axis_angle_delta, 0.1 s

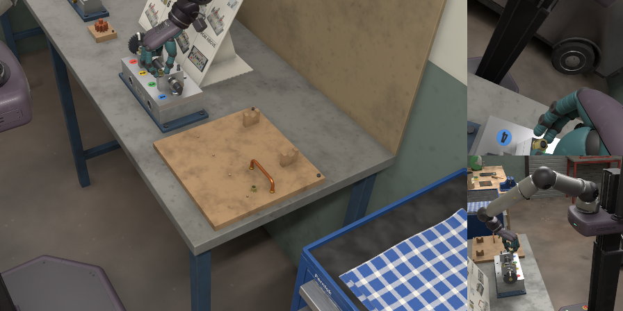R 501 53 120, 0 0 -100, -96 27 0, 14, tips 15 32 125, 23 61 125, 6 61 125, -10 40 66, -21 39 59. Base. Camera -12 -1066 971, 41 60 -69, 84 -53 3

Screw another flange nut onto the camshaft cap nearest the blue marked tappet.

position: 0.0 0.0 0.0; rotation: -0.43 -0.23 -0.87 0.1; gripper: 0.5; thumb: 0.0 0.5 0.0; index: 0.0 -0.5 0.0; middle: 0.0 -0.5 0.0; ring: 0.0 0.0 0.0; little: 0.0 0.0 -0.1
